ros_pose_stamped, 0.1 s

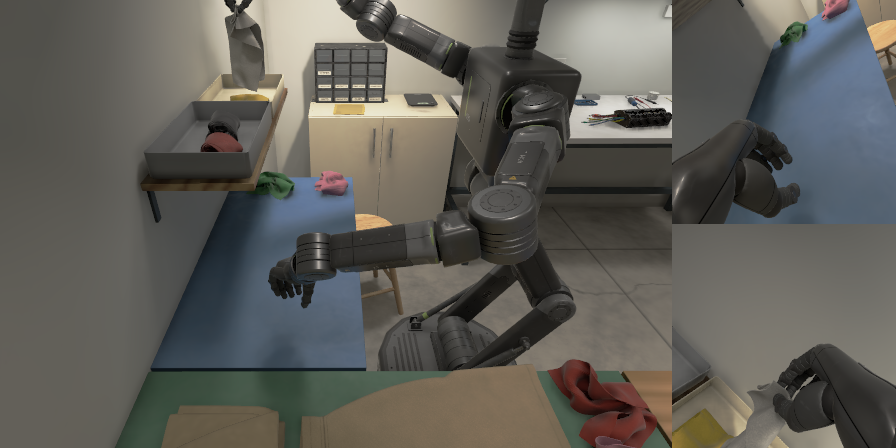R 683 -214 1412, 30 9 -95, 92 25 32, 1, tips 17 43 121, 21 59 125, 4 59 124, -13 55 122, -27 57 110. L 504 364 913, 2 -4 -100, -50 86 -5, 25, tips 15 -27 124, 21 -66 126, 4 -67 125, -13 -67 122, -27 -69 109. Base. Camera 430 1033 1538, -1 -84 -55, -100 1 0
right_pose: {position: {x: 0.6830, y: -0.2139, z: 1.4118}, orientation: {x: 0.600, y: 0.784, z: 0.128, w: 0.095}}
right_gripper: {position: 0.0008}
right_thumb: {thumb_x: 0.0167, thumb_y: 0.0433, thumb_z: 0.1214}
right_index: {index_x: 0.0208, index_y: 0.0594, index_z: 0.1251}
right_middle: {middle_x: 0.0042, middle_y: 0.0588, middle_z: 0.1244}
right_ring: {ring_x: -0.0128, ring_y: 0.0551, ring_z: 0.1220}
right_little: {little_x: -0.0272, little_y: 0.0569, little_z: 0.1096}
left_pose: {position: {x: 0.5042, y: 0.3638, z: 0.9126}, orientation: {x: -0.259, y: 0.965, z: -0.023, w: 0.005}}
left_gripper: {position: 0.0246}
left_thumb: {thumb_x: 0.0150, thumb_y: -0.0270, thumb_z: 0.1243}
left_index: {index_x: 0.0211, index_y: -0.0664, index_z: 0.1256}
left_middle: {middle_x: 0.0040, middle_y: -0.0668, middle_z: 0.1254}
left_ring: {ring_x: -0.0127, ring_y: -0.0673, ring_z: 0.1221}
left_little: {little_x: -0.0272, little_y: -0.0689, little_z: 0.1090}
base: {forward: 0.0000, left: 0.0000, turn_left: 0.000}

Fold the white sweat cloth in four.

right_pose: {position: {x: 0.6827, y: -0.1924, z: 1.4119}, orientation: {x: 0.597, y: 0.787, z: 0.126, w: 0.093}}
right_gripper: {position: 0.0000}
right_thumb: {thumb_x: 0.0166, thumb_y: 0.0490, thumb_z: 0.1193}
right_index: {index_x: 0.0205, index_y: 0.0532, index_z: 0.1230}
right_middle: {middle_x: 0.0042, middle_y: 0.0558, middle_z: 0.1235}
right_ring: {ring_x: -0.0128, ring_y: 0.0550, ring_z: 0.1219}
right_little: {little_x: -0.0271, little_y: 0.0568, little_z: 0.1096}
left_pose: {position: {x: 0.5043, y: 0.3640, z: 0.9125}, orientation: {x: -0.260, y: 0.965, z: -0.023, w: 0.005}}
left_gripper: {position: 0.0247}
left_thumb: {thumb_x: 0.0152, thumb_y: -0.0276, thumb_z: 0.1243}
left_middle: {middle_x: 0.0040, middle_y: -0.0661, middle_z: 0.1253}
left_ring: {ring_x: -0.0127, ring_y: -0.0673, ring_z: 0.1220}
left_little: {little_x: -0.0271, little_y: -0.0683, little_z: 0.1090}
